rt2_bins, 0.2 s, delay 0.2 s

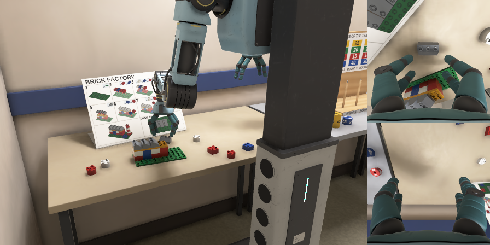R 367 -187 256, 0 0 -100, 0 100 0, 112, tips 19 -66 131, 19 66 131, -19 66 131, -19 -66 131. L 382 229 54, -8 6 -99, -60 -80 0, 59, tips 19 37 131, 19 -37 131, -19 -37 131, -19 37 131. Base. Camera -668 616 510, 85 -39 -35, -42 -91 -2

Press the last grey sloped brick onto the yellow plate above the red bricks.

0 128 128 128 128 128 128 0 128 128 128 128 128 128 128 128 128 128 128 128 128 128 128 128 128 128 123 128 128 128 128 128 128 128 128 128 128 128 128 128 128 128
